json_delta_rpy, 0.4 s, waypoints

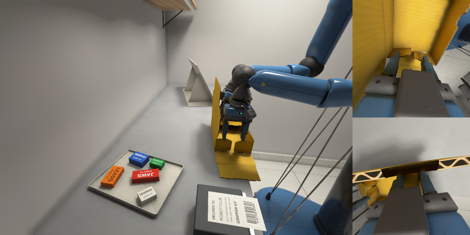R 520 -88 64, 33 26 -91, 6 -96 -26, 46. L 479 106 74, 1 0 -100, -100 -6 -1, 59. Base. Camera 594 693 423, 16 -89 -44, -98 -18 0

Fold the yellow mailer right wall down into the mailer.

{"right": {"position": {"x": 5.2, "y": -6.5, "z": -25.2}, "rotation": {"roll": -13.7, "pitch": -11.5, "yaw": -0.2}, "grip": 0.37}, "left": {"position": {"x": -3.8, "y": 2.9, "z": -15.2}, "rotation": {"roll": 0.0, "pitch": 0.9, "yaw": 0.2}, "grip": 0.64}, "base": {"forward": 0.2, "left": 0.0, "turn_left": 0.0}}
